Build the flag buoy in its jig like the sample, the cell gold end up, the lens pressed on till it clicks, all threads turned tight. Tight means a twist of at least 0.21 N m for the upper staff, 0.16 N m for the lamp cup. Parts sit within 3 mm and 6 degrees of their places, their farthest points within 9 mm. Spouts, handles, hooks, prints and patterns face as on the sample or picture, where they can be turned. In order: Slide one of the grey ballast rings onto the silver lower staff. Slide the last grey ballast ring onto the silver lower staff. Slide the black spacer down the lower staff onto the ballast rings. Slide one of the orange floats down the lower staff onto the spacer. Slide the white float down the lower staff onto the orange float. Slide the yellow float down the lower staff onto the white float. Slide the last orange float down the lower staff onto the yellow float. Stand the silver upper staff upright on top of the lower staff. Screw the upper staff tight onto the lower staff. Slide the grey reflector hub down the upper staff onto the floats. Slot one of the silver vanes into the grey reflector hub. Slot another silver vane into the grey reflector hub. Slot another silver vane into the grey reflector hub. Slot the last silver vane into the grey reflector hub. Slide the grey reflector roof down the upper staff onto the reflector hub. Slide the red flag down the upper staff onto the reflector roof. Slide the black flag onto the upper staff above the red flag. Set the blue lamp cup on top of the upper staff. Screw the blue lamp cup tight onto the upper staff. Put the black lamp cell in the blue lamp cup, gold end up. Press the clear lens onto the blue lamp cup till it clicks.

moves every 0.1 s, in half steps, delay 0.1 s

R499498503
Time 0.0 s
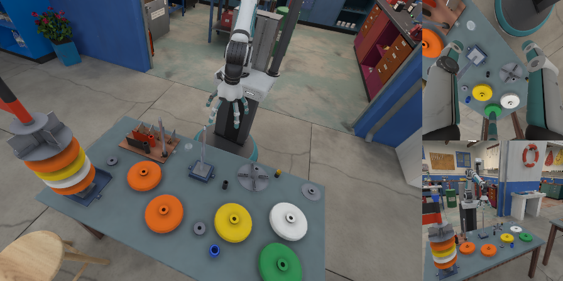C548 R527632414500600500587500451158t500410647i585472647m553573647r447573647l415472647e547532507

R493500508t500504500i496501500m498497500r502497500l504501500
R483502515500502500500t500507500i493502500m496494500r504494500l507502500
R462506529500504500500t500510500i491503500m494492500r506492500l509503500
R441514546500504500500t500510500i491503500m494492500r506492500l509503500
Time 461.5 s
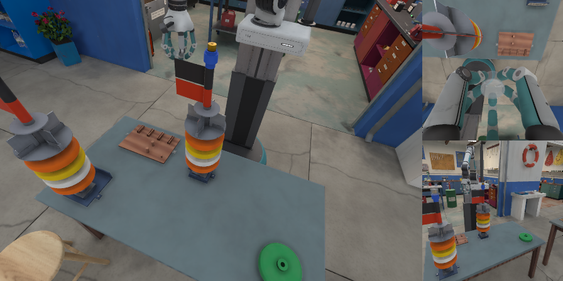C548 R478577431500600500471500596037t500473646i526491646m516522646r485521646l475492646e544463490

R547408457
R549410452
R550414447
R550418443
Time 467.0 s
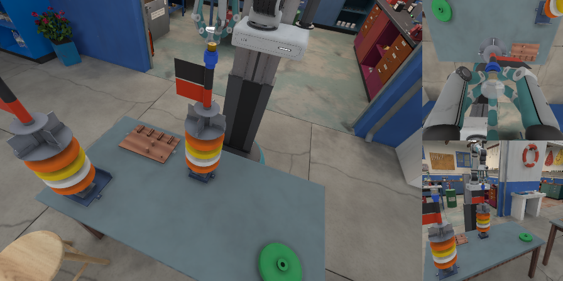C548 R505547397500600500471500596037t500473646i526492646m516522646r485521646l475491646e554459484

hold
R497506497504500498500
R496512495506500498500
R495518493508500494500
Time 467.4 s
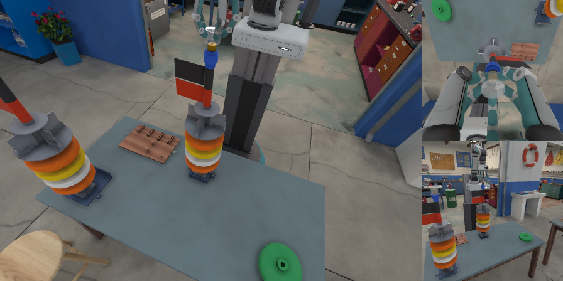C548 R505548397501600502471499596037t500473646i526492646m516522646r484521646l475491646e553460481

R496518495510500494500t501516492i479508489r514484490l519507490
R497514497512500493500
R497506499512500493500t501516492m489478488l518509489
R497504499508500494500
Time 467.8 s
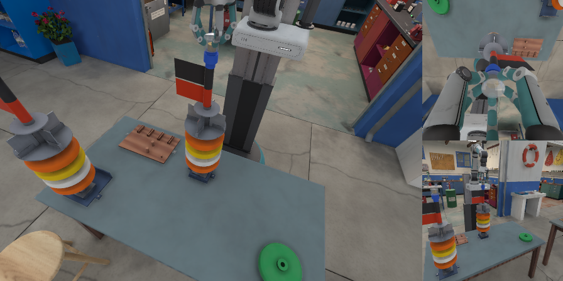C548 R504551395506599510471492595037t500474646i526492646m515523646r484521646l476490646e549462474

R498506501506500498500
R500506504
hold
R500502506t501515492r514484489l517509490
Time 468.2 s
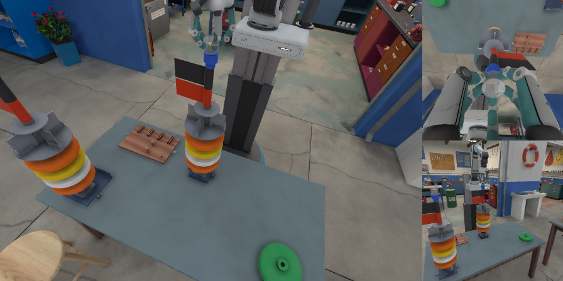C548 R504552395507599514471489595037t500474646i527491646m516523647r484521646l477491645e548463472

R501504508498502501500
R504502509494500502500
R504502509489500505500
R504504509488500507500t501515493i479509488l516508492
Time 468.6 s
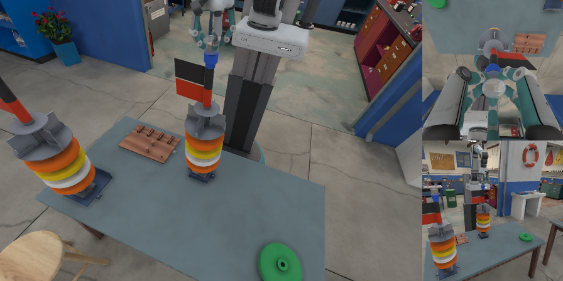C548 R505553396507599512471490595037t500474645i527491646m517523647r485521646l477492645e549463474

R501500508486500508500
R500502506487500505500
R500502504491500504500
R499502503494500502500
